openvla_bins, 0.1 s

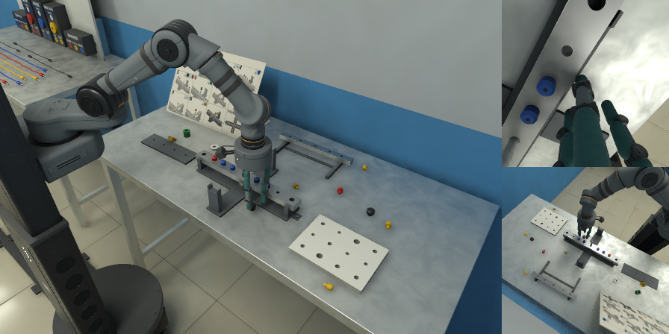R 8 94 1084, 1 79 61, 58 49 -65, 43. Base. Camera 777, -1 -79 -61

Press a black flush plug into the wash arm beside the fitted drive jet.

127 131 130 128 128 128 74 128 128 128
